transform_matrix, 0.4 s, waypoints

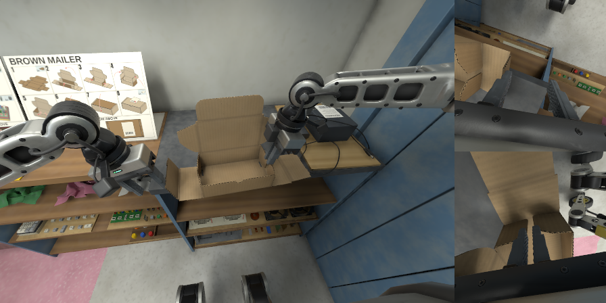R 413 -176 883, 0 18 -98, -100 -4 -1, 9. L 359 156 881, 1 -24 -97, -6 97 -24, 58. Base. Camera 118 -10 1235, 69 -9 -72, -13 -99 0
right matrix: 0.041 -0.999 0.001 0.413 -0.983 -0.040 0.177 -0.176 -0.177 -0.008 -0.984 0.883; gripper: 0.009
left matrix: -0.998 -0.057 0.015 0.359 -0.059 0.969 -0.241 0.156 -0.001 -0.241 -0.970 0.881; gripper: 0.058
base: 0.000 0.000 0.000

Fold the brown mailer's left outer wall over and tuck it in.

right matrix: 0.038 -0.999 -0.006 0.413 -0.984 -0.039 0.172 -0.177 -0.172 -0.001 -0.985 0.874; gripper: 0.012
left matrix: -0.999 -0.047 0.017 0.361 -0.050 0.896 -0.441 0.126 0.005 -0.442 -0.897 0.878
